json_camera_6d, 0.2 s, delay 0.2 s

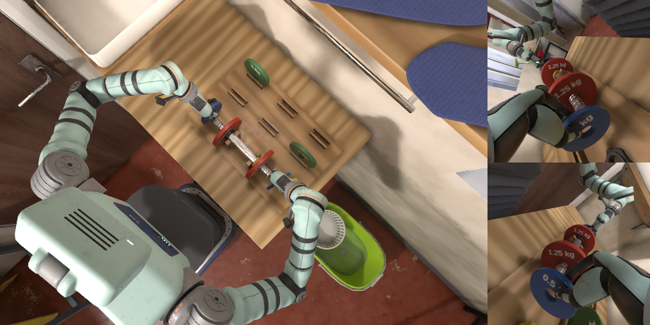R 110 57 937, 11 5 99, -70 -71 11, 4, tips 15 30 104, 18 47 105, 1 45 105. L -110 -168 982, 22 -7 97, -71 -70 11, 4, tips 13 -28 104, 17 -45 105, 3 -45 105. Base. Camera 1067, -1 -14 -99
{"right": {"position": [0.110, 0.057, 0.937], "rotation": [-0.707, 0.706, 0.045, -0.699, -0.707, 0.110], "gripper": 0.004, "thumb": [0.015, 0.030, 0.104], "index": [0.018, 0.047, 0.105], "middle": [0.001, 0.045, 0.105]}, "left": {"position": [-0.110, -0.168, 0.982], "rotation": [-0.670, 0.715, 0.201, -0.710, -0.696, 0.108], "gripper": 0.004, "thumb": [0.013, -0.028, 0.104], "index": [0.017, -0.045, 0.105], "middle": [0.003, -0.045, 0.105]}, "base": [0.000, 0.000, 0.000]}

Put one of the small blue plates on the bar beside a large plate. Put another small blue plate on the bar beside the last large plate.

{"right": {"position": [0.105, 0.059, 0.949], "rotation": [-0.701, 0.712, 0.043, -0.705, -0.701, 0.110], "gripper": 0.000, "thumb": [0.014, 0.063, 0.086], "index": [0.016, 0.024, 0.092], "middle": [0.005, 0.032, 0.098]}, "left": {"position": [-0.112, -0.158, 0.985], "rotation": [-0.675, 0.710, 0.201, -0.705, -0.701, 0.110], "gripper": 0.000, "thumb": [0.018, -0.061, 0.086], "index": [0.015, -0.023, 0.092], "middle": [0.005, -0.033, 0.099]}, "base": [0.000, 0.000, 0.000]}
